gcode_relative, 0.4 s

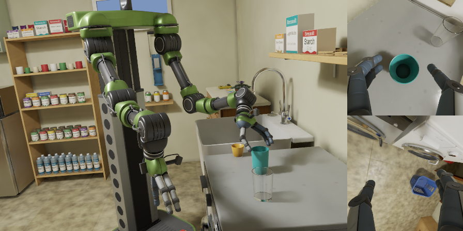R 712 -451 94, 32 -12 -94, 88 -32 34, 126, tips 0 -75 146, 12 74 147, -12 74 147. L 728 67 118, 62 -16 -76, -25 -97 0, 96, tips 0 57 146, 12 -56 147, -12 -56 147. Camera 1290 -926 536, -71 67 -23, 70 71 -9

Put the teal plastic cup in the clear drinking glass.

T2 G91 G1 X0.0 Y-0.2 Z-20.6 A0.0 B0.0 C0.5 S83.2
T2 M100 (thumb) 0.0 -9.6 0.0
T2 M100 (index) 0.0 7.6 -0.1
T2 M100 (middle) 0.0 7.6 0.0
